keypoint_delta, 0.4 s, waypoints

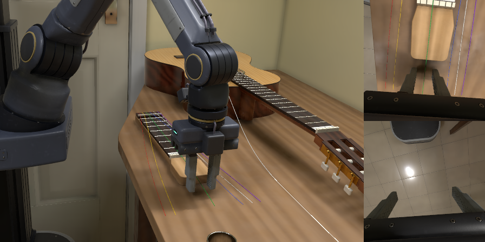R -363 169 586, 0 100 0, 99 0 17, 110. L 59 393 705, 0 100 0, 94 0 35, 31. Camera 1174, 2 36 93, 100 -6 0

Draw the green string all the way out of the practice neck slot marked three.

R500500500500500500500500500 L500499500471501489528501510
